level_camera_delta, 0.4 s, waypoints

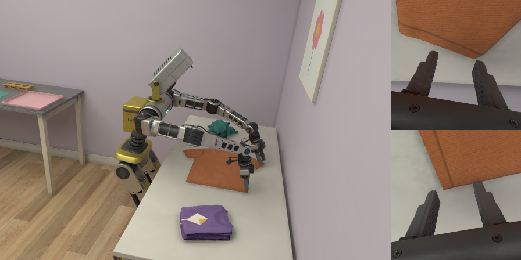R 347 918 1372, 23 97 -5, 20 0 98, 45. L 480 919 1647, 39 89 -24, 51 1 86, 46. Base. Camera 1735, 3 41 91, 100 -8 0

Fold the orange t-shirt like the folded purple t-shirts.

R505507503500500499500 L503506500500500499500
